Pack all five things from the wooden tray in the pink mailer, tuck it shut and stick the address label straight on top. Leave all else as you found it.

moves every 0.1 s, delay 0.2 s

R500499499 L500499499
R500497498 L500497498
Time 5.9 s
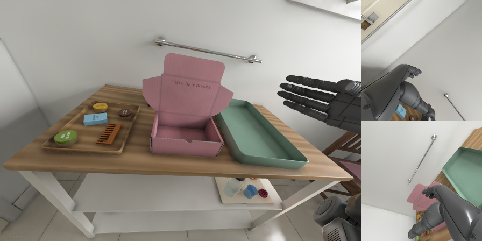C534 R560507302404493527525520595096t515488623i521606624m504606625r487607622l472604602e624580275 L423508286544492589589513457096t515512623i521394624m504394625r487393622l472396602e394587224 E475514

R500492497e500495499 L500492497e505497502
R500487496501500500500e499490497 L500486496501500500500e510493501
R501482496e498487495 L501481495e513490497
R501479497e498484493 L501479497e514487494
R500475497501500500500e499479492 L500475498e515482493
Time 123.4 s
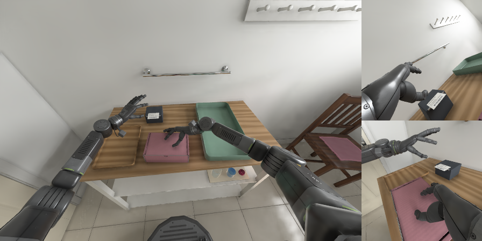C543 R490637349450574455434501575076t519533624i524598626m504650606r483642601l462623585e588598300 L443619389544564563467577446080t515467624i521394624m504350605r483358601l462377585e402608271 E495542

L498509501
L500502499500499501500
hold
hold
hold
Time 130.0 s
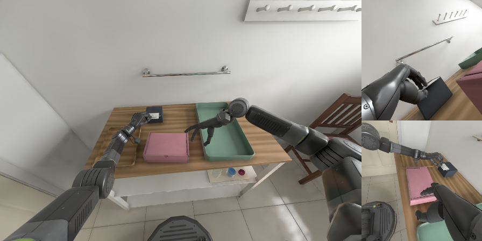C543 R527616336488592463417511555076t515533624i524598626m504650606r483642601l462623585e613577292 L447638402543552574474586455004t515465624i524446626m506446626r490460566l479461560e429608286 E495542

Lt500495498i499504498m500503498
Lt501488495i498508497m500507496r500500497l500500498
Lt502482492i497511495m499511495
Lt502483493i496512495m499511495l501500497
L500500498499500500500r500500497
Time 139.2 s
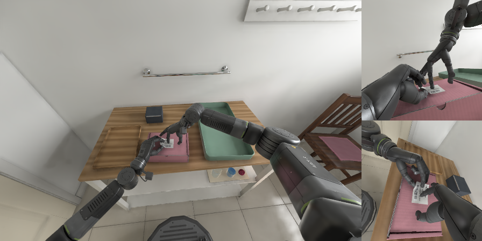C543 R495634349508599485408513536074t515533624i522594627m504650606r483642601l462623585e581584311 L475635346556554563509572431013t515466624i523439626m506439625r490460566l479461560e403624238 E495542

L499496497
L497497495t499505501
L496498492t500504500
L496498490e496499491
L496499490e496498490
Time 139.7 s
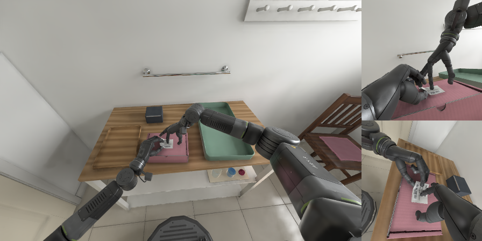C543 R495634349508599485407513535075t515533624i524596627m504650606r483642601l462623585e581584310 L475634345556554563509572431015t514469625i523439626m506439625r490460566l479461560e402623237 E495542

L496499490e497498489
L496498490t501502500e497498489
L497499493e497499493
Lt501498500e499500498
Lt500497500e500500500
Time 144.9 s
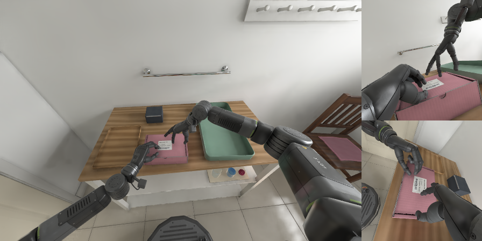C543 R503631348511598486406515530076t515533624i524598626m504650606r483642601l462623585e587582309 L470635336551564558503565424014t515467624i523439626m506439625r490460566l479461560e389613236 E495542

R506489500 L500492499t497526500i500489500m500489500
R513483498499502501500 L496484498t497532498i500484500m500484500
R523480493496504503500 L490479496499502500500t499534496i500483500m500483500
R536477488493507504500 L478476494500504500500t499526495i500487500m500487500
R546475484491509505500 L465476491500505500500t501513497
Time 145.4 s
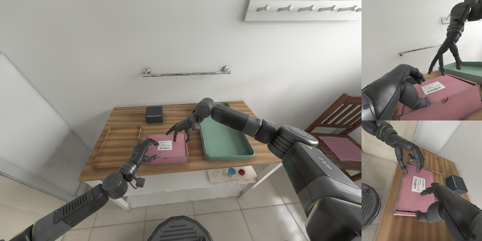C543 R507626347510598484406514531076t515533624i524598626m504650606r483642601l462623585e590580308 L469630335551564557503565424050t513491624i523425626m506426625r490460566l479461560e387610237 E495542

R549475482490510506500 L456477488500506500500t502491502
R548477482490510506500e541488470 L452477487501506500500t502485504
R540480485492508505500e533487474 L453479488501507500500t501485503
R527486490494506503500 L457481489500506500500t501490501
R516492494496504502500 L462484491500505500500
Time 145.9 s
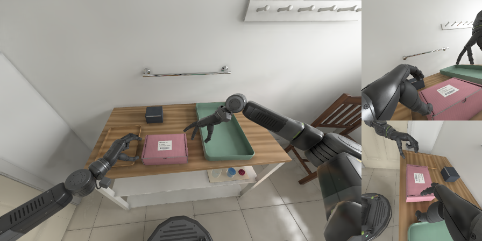C543 R530614338496595468411511544076t515533624i524598626m504650606r483642601l462623585e611576296 L448618330556564552495565425067t514498624i523416626m506416625r490460566l479461560e373593228 E495542

L471487494500503500500
R502499500 L482492497500502500500
L492495499
hold
hold
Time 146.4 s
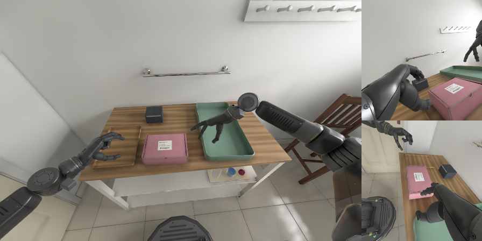C543 R536611336492593465413511548076t515533624i524598626m504650606r483642601l462623585e617573290 L433612326560565547490565425060t515491624i523416626m506416625r490460566l479461560e374591214 E495542

hold
hold
L501500501
hold
L501500501
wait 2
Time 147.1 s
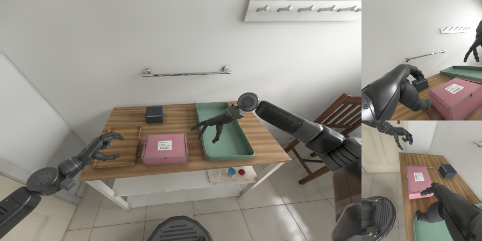C543 R536611336492593465413511548076t515533624i524598626m504650606r483642601l462623585e617573290 L433612326560564547490565425060t515491624i523416626m506416625r490460566l479461560e374591214 E495542

hold
hold
hold
hold
hold
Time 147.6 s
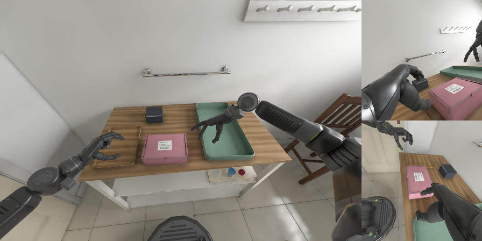C543 R536611336492593465413511548076t515533624i524598626m504650606r483642601l462623585e617573290 L433612326560564548490565425060t515491624i523416626m506416625r490460566l479461560e374591214 E495542

L500499500
hold
hold
hold
hold
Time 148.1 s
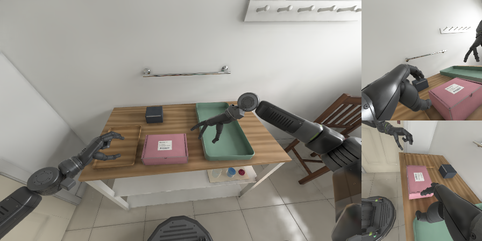C543 R536611336492593465413511548076t515533624i524598626m504650606r483642601l462623585e617573290 L433612326560564548490565425060t515491624i523416626m506416625r490460566l479461560e374591214 E495542

done
